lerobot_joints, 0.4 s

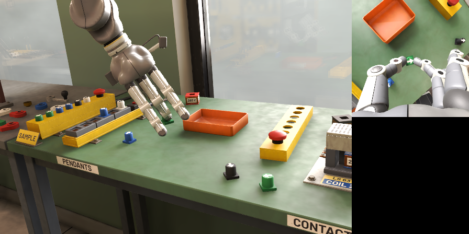R joints -7 42 7 130 67 -29 69, 544 27 95, 40 -22 -89, -38 -92 5, 15, tips 0 -21 175, 30 105 172, 0 17 177, -30 103 174. Torso joints 924. Base. Camera 97 -714 371, 51 79 -32, 82 -57 -10
{"j1.pos": -6.9, "j2.pos": 41.7, "j3.pos": 6.6, "j4.pos": 130.0, "j5.pos": 66.7, "j6.pos": -29.0, "j7.pos": 69.1, "grip.pos": 10, "thumb_x.pos": 0.0, "thumb_y.pos": -21.2, "thumb_z.pos": 175.4, "index_x.pos": 30.3, "index_y.pos": 105.3, "index_z.pos": 172.0, "middle_x.pos": 0.0, "middle_y.pos": 17.4, "middle_z.pos": 177.5, "ring_x.pos": -30.3, "ring_y.pos": 102.5, "ring_z.pos": 173.6, "t1.pos": 924.3, "forward.pos": 0.0, "left.pos": 0.0, "turn_left.pos": 0.0}

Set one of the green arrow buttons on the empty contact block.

{"j1.pos": -2.6, "j2.pos": 41.1, "j3.pos": 11.6, "j4.pos": 132.2, "j5.pos": 50.1, "j6.pos": -29.0, "j7.pos": 67.3, "grip.pos": 1, "thumb_x.pos": 0.0, "thumb_y.pos": -6.8, "thumb_z.pos": 169.6, "index_x.pos": 30.3, "index_y.pos": 108.6, "index_z.pos": 169.8, "middle_x.pos": 0.0, "middle_y.pos": -3.7, "middle_z.pos": 168.5, "ring_x.pos": -30.3, "ring_y.pos": 108.3, "ring_z.pos": 169.1, "t1.pos": 924.3, "forward.pos": -0.2, "left.pos": 0.0, "turn_left.pos": 0.0}
